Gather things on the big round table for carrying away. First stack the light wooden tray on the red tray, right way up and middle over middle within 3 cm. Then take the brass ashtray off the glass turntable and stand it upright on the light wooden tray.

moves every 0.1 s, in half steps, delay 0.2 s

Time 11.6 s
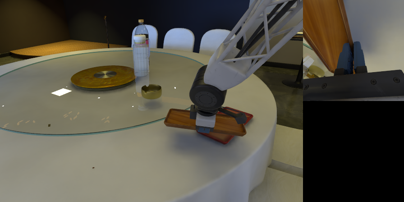C526 R542599398507593537477537410006e588434293

R564494528504464498500
R558494526503468500500
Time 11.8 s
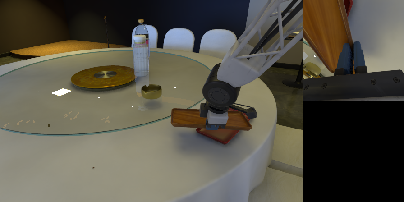C526 R549599401503593538490538408006e592432293

R551496525503472500500
R543498524501474499500
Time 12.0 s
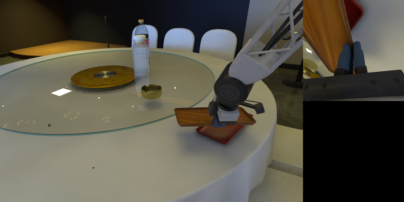C526 R556598404498592539503539408006e595430294

R538500521501476499500
R533500520503480500500
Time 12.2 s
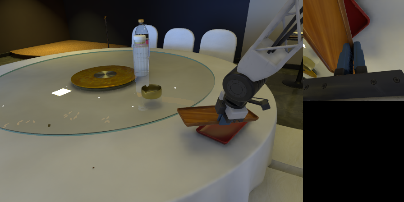C526 R562598407493592539514539409006e598428298

R532498518503482500500
R530500517500480500500
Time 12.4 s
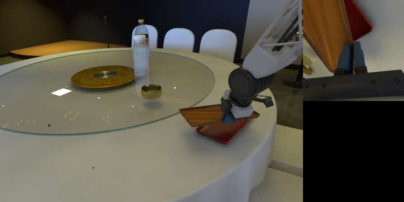C526 R565598409491592538520539410006e598427300

R532500521501478501500e520512505
R534504523501478501500e522522496
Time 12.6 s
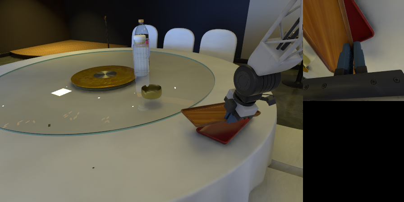C526 R568598410488592538526540412006e600427302

R534502523503478500500e522524493
R538504527503474500500e523528502
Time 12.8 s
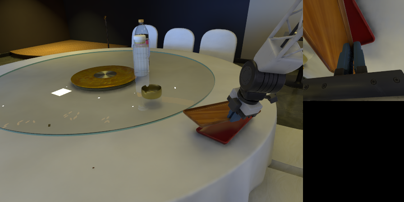C526 R571598413485592537533540414006e602427302

R545508536503468500500e527536506
R550514543503464500500e526542516
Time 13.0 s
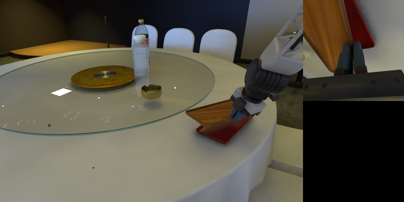C526 R575599415482592536540540418006e604430302

R546516545503464500500e524538527
R536514538503470500500e518530528
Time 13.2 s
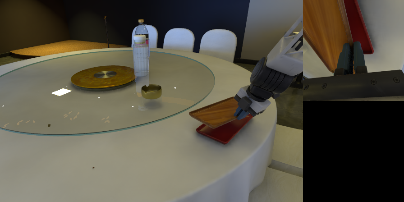C526 R581601421476592533553540425006e608436304

R524510527503480500500e511522521
R513504515503490500500e506512511
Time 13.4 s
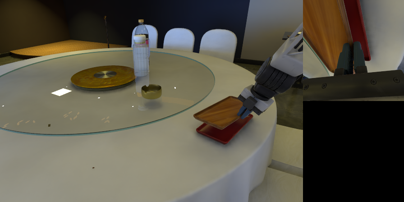C526 R585602424473591530560541431006e610438306

R504502504500496500500e502506504
R500498500
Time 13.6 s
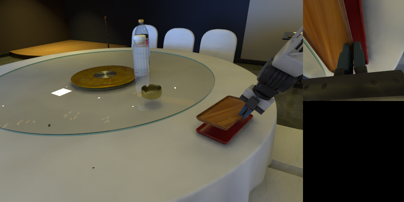C526 R587603426472591529564541435006e611440308

hold
R500498500501500501500
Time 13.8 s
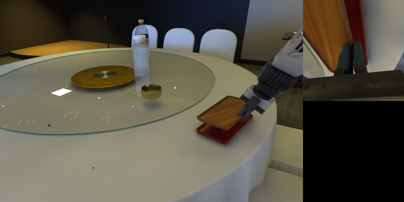C526 R587604427471591529565540435006e611441309

R500504500
R501510501
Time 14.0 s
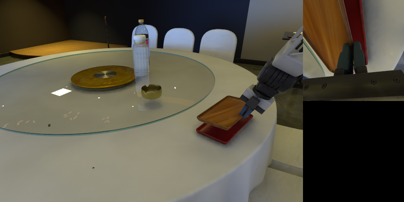C526 R587603427471591529565540435006e611441309

R502522504500500500500
R502536504
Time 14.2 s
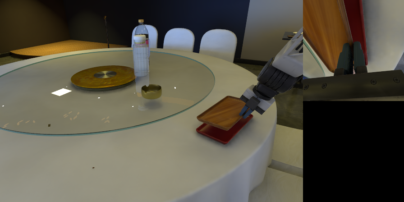C526 R587604427471591529565541436006e611441309

R502540504499498499500
R502536504
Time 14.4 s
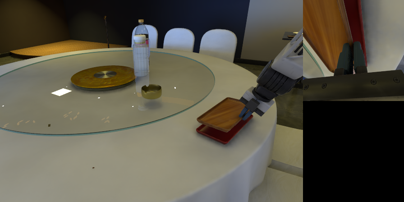C526 R587607427471591529565540435006e611442311

R502530504500500500500
R501528501
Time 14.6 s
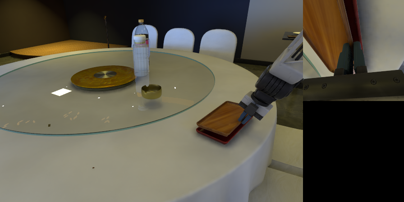C526 R588611428472592528566539436006e611444314

R500520500e500518503
R500512500501500501516e500518494
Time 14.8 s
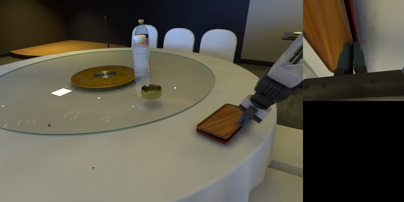C526 R588615428472592527566539435006e611446316

R500508500500500500500e500512494
Re499506499
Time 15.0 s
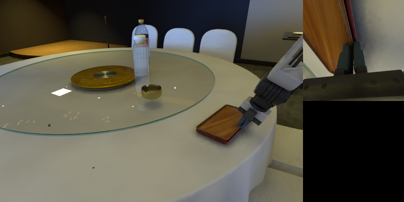C526 R588617428472592528565540436006e611448317

hold
hold
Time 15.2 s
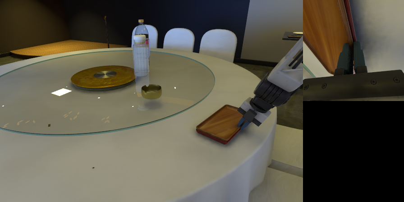C526 R588617428471592528565540436006e611450316

hold
hold
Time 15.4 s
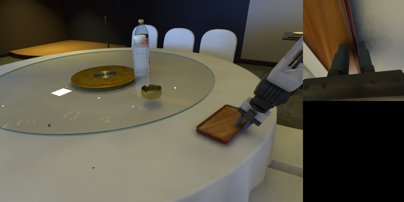C526 R588617428472592528565540436022e611450316

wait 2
R503490497500502500500
R501478496499504501514
R489462503494512503500
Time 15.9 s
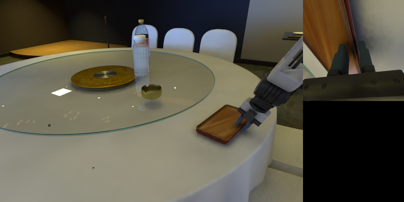C526 R588617428472592528565540436022e611450316

R472454513493520505500
R453458525492528506500
